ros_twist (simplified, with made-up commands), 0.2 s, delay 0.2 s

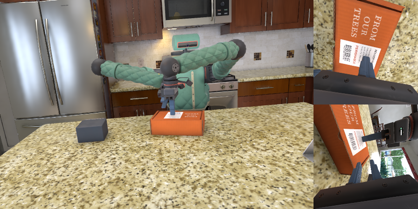R 838 -126 1029, 93 -11 -35, 35 -5 94, 25. L 939 -74 1010, 0 0 -100, 99 -12 0, 0. Base. Camera 1951 -5 1307, -96 -13 -24, -12 99 -8

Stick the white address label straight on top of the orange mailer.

right_twist: {linear: {x: -0.002, y: -0.130, z: 0.062}, angular: {x: 0.06, y: 0.49, z: 0.00}}
right_gripper: {position: 0.051}
left_twist: {linear: {x: 0.005, y: -0.003, z: -0.032}, angular: {x: 0.00, y: 0.00, z: 0.00}}
left_gripper: {position: 0.000}
cmd_vel: {linear: {x: 0.000, y: 0.000}, angular: {z: 0.00}}
